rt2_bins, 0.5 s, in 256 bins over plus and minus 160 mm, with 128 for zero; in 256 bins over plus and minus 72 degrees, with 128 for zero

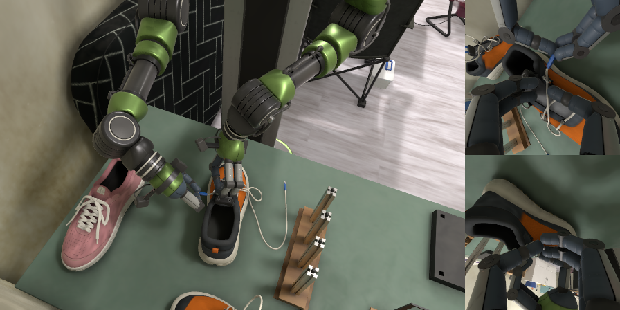R 489 -53 108, -21 45 -87, -68 -71 -21, 0, tips 0 -7 129, 12 6 129, -12 7 130. L 469 -3 110, 68 -2 -73, -61 -56 -56, 13, tips 0 15 129, 12 -14 131, -12 -14 131. Base. Camera 810 71 790, -55 -8 -83, -22 98 4

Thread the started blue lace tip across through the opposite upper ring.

0 137 117 136 136 118 132 255 128 128 128 128 128 128 128 128 128 121 134 144 124 129 129 223 128 128 128 128 128 128 128 128 128 128 128 128
